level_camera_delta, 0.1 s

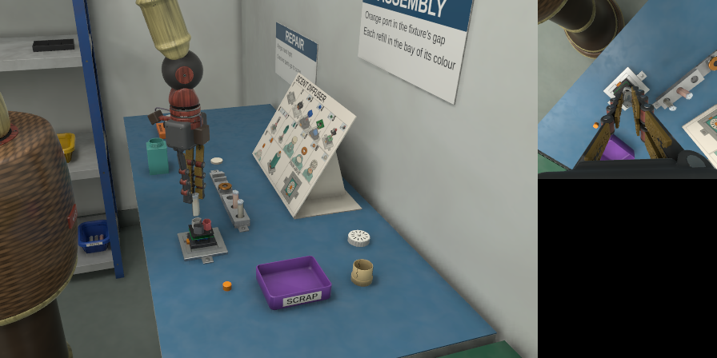R -169 536 1000, 0 100 0, 41 0 91, 18. Base. Camera 670, 0 45 89, 100 -1 0

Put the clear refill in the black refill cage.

R500504500500500500495 B500500500
